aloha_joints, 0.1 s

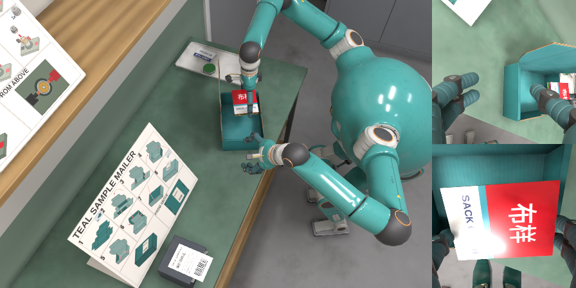R joints 153 53 -97 97 -59 84 -23, 488 -44 113, 0 0 -100, 5 -100 -1, 116, tips 0 -68 146, 12 65 147, -12 65 146. L joints 138 111 -83 124 -66 54 -36, 507 238 173, 51 -50 -70, 0 -81 58, 61, tips 0 40 146, 12 -38 146, -12 -37 146. Torso joints 302. Base. Camera 575 908 1199, 3 -57 -82, -100 1 -4
[2.400, 1.936, -1.444, 2.160, -1.151, 0.950, -0.628, 0.48, 0.000, 0.040, 0.146, 0.012, -0.038, 0.146, -0.012, -0.037, 0.146, 2.662, 0.925, -1.698, 1.685, -1.023, 1.469, -0.398, 0.92, 0.000, -0.068, 0.146, 0.012, 0.065, 0.147, -0.012, 0.065, 0.146, 0.302, 0.000, 0.000, 0.000]

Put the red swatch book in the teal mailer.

[2.401, 1.937, -1.443, 2.161, -1.150, 0.951, -0.628, 0.48, 0.000, 0.040, 0.146, 0.012, -0.038, 0.146, -0.012, -0.038, 0.146, 2.662, 0.819, -1.698, 1.592, -1.007, 1.459, -0.336, 0.80, 0.000, -0.057, 0.148, 0.012, 0.057, 0.148, -0.012, 0.056, 0.148, 0.302, 0.000, 0.000, 0.000]
